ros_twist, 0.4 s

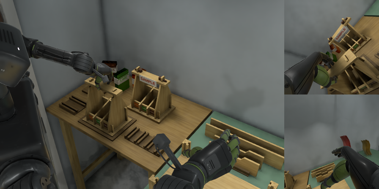R 474 -209 446, 36 76 -55, 92 -18 35, 96, tips 15 -12 123, 21 106 124, 4 106 125, -13 107 122, -28 104 102. L 376 473 224, -6 27 -96, -87 -48 -8, 33, tips 15 -22 124, 23 -72 125, 6 -69 125, -10 -43 56, -22 -42 51. Base. Camera 135 -672 1027, 28 75 -60, 93 -38 -4

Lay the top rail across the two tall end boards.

right_twist: {linear: {x: 0.000, y: 0.000, z: 0.000}, angular: {x: 0.00, y: 0.00, z: 0.00}}
right_gripper: {position: 0.096}
right_thumb: {thumb_x: 0.000, thumb_y: 0.000, thumb_z: 0.000}
right_index: {index_x: 0.000, index_y: 0.000, index_z: 0.000}
right_middle: {middle_x: 0.000, middle_y: 0.000, middle_z: 0.000}
right_ring: {ring_x: 0.000, ring_y: 0.000, ring_z: 0.000}
right_little: {little_x: 0.000, little_y: 0.000, little_z: 0.000}
left_twist: {linear: {x: -0.001, y: -0.001, z: -0.023}, angular: {x: 0.00, y: 0.00, z: 0.00}}
left_gripper: {position: 0.018}
left_thumb: {thumb_x: 0.000, thumb_y: 0.000, thumb_z: 0.000}
left_index: {index_x: 0.000, index_y: 0.000, index_z: 0.000}
left_middle: {middle_x: 0.000, middle_y: 0.000, middle_z: 0.000}
left_ring: {ring_x: 0.000, ring_y: 0.000, ring_z: 0.000}
left_little: {little_x: 0.000, little_y: 0.000, little_z: 0.000}
cmd_vel: {linear: {x: 0.000, y: 0.000}, angular: {z: 0.000}}
